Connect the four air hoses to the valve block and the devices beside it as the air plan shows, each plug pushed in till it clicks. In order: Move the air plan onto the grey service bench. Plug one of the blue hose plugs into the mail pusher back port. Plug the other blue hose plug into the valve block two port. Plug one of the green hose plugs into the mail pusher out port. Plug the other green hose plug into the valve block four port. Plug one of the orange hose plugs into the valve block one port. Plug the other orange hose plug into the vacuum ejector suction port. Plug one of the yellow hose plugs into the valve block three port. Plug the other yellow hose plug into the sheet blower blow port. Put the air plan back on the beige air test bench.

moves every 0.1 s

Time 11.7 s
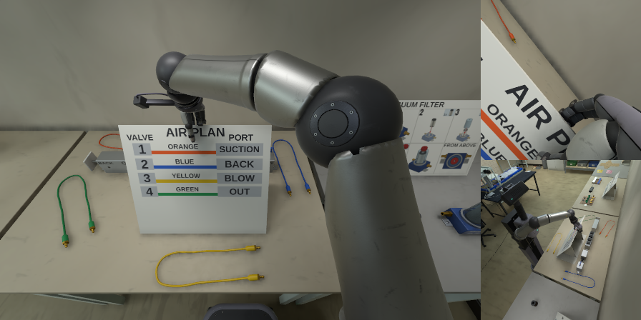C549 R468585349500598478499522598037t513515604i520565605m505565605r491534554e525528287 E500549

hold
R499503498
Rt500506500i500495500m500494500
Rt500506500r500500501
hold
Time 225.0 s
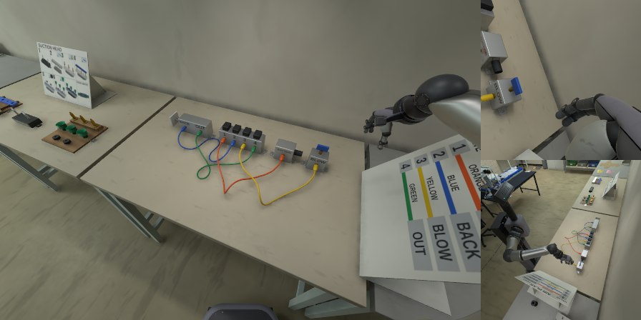C549 R597589351512599492509507599061t512502604i520576606m505576605r491534555e601548258 E500549

R520482491498534503500
R520482490498534503500
R520481490498535504500
R520482490498534504500
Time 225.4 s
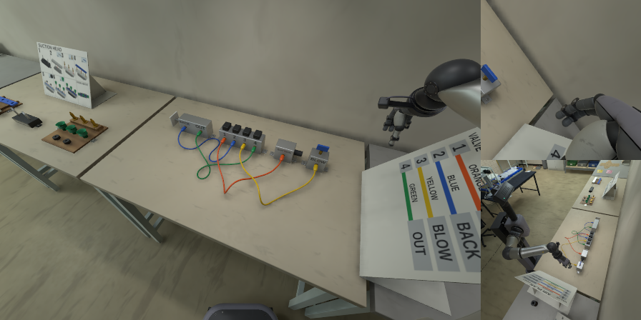C549 R603584348504599486545510589061t512502604i520576606m505576605r491534555e598543258 E500549

R520481490499534504500e492490506
R520482490499534504500e492492507
R519482490500534504500
R520482489500534504500
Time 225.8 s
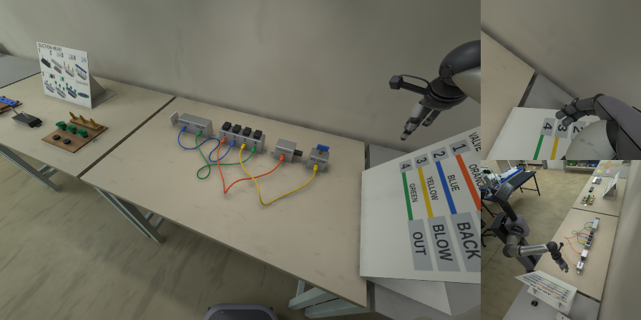C549 R609579346495599485571514569061t512502604i520576606m505576605r491534555e596540260 E500549

R519482489501534504500
R519481489501534504500
R519482489501534504500
R519482489501533504500
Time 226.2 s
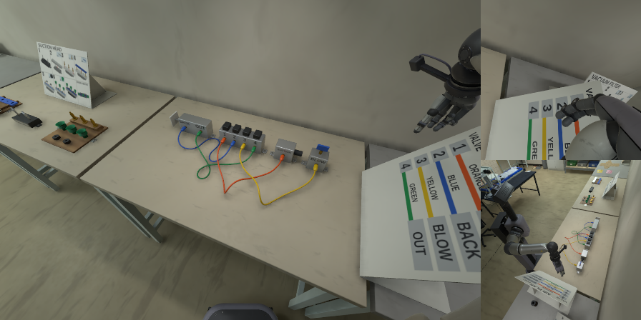C549 R616572342484598491592518534061t512502604i520576606m505576605r491534555e593537263 E500549

R517484490502531503500
R515485491502527503500
R514486491502519502500
R513488492501512501500
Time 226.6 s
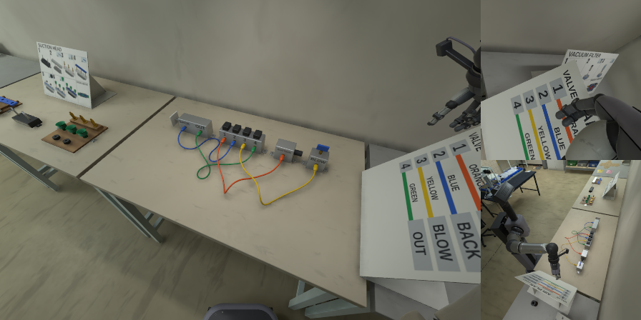C549 R621568340479598498598521506061t512502604i520576606m505576605r491534555e590535266 E500549

R508491494
hold
R500497498
hold
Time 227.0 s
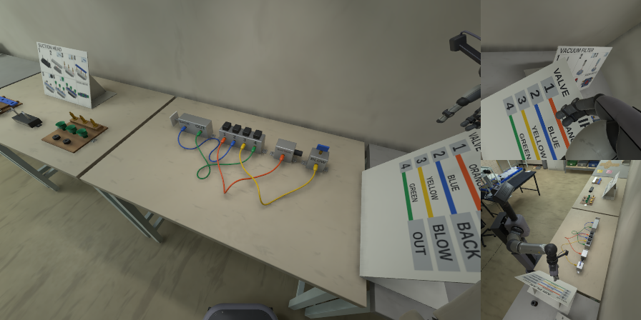C549 R624566338478598500598522499061t512502604i520576606m505576605r491534555e589535267 E500549

hold
hold
B502501496
B506504485
B513509468
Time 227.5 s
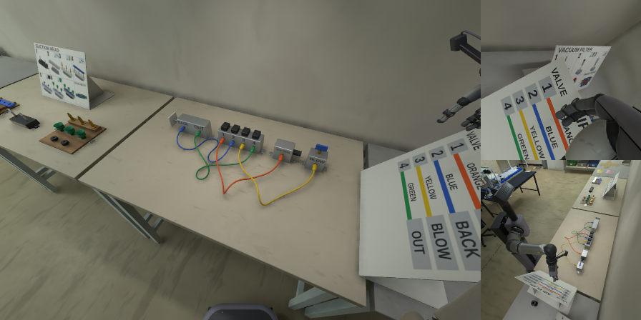C549 R624566338478598500598522499061t512502604i520576606m505576605r491534555e589535267 E500549

B520513452
B526515440
B530517432
B532518428
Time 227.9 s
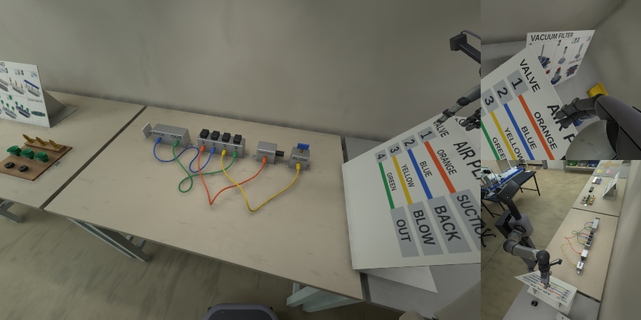C549 R624565338478598500598522499061t512502604i520576606m505576605r491534555e589535267 E500549

B531518429
B528516434
B523514444
B517511458
